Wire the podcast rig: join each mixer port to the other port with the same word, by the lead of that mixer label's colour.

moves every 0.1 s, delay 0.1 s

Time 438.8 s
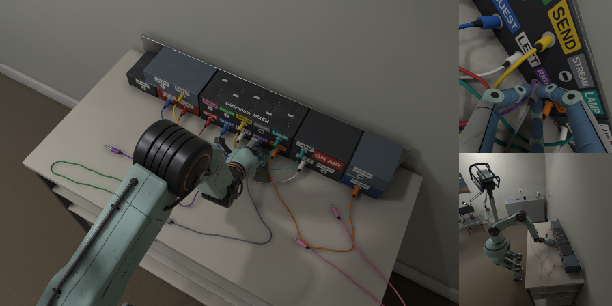C559 R521753409540547579588456482010t500485647i508505645m489510646e477644335

R499493498
hold
Rt500507497
hold
Rt500509497i494497497m509492495
R499498499502500499500t500513494i488493493m515489491
R498496497505501497500t500516492i485492490m518487488
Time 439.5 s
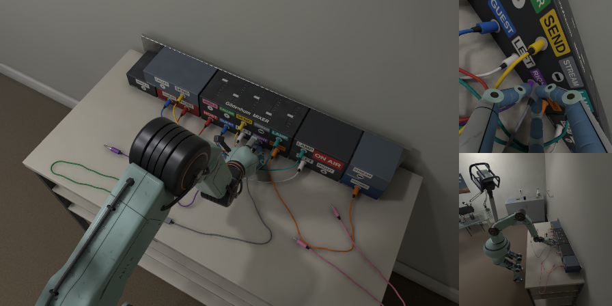C559 R521751408540547579588456482010t500485647i508504645m488509646e477641334

R497494494508502495500i485491490
R496493493511502493500t500516492
R496493494510502494500
R497495496507501496500t500518490i483490488m520486486
R499497498t500516491i485491489m519486487
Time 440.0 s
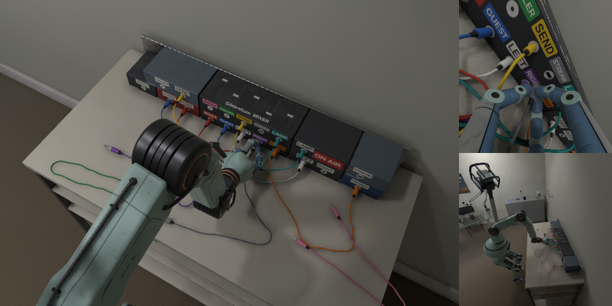C559 R519747406545531584584452473008t500485647i506504644m489509646e477644336

Rt500516492i486492490m518487488
hold
hold
hold
hold
R499495499499501502500
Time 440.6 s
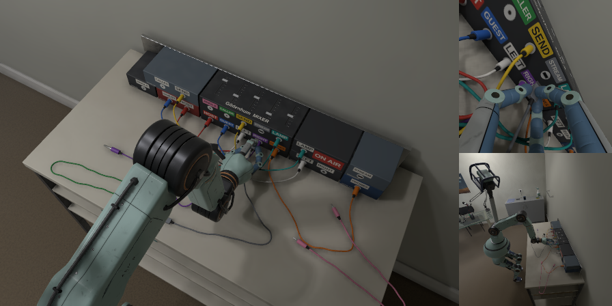C559 R519746405546528584583452471008t500486647i506504644m489509646e477645336

R498491498498503505500
R497488498497504507500
R498488500496503508500
R502494505496502506500
R506501510498502503500
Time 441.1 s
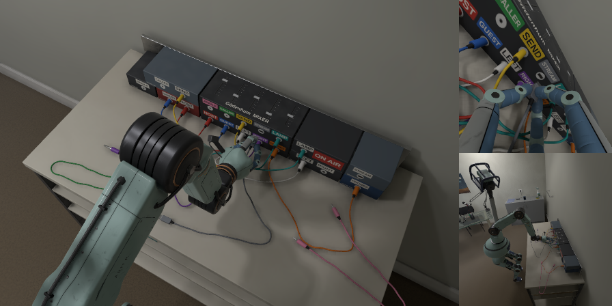C559 R518741405546537581586459469008t500486647i506504644m489509646e474637333

R506504510499501502500
R503503507
R501501503
hold
hold
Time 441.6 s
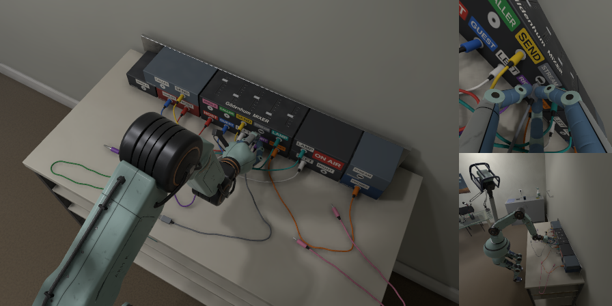C559 R520743408546539579587461469008t500486647i506504644m489509646e474637334

R501501501501499499500
R503501503502499499500
R504500504502499499500
R504500504
R503500504501499500500
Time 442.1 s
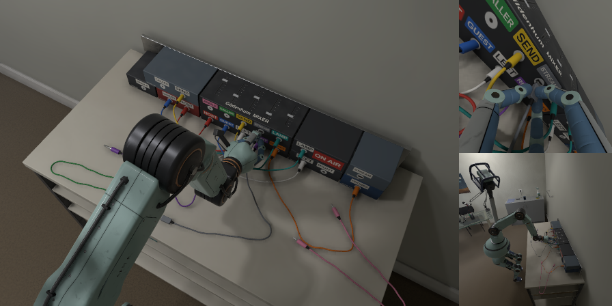C559 R521743410546537581586460469008t500486647i506504644m489509646e474639334

R502500504
R502500504
R502500504t500517491i484491489m520485486
Rt500519489i482489487m523484483
Rt500521488i480488485m525482481
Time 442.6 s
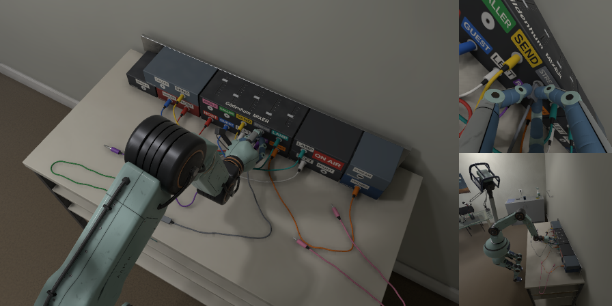C559 R522743411545537581587461470007t500486646i505503644m489509646e475640335

hold
hold
R502500503
R502500504
R503501506
R504501509
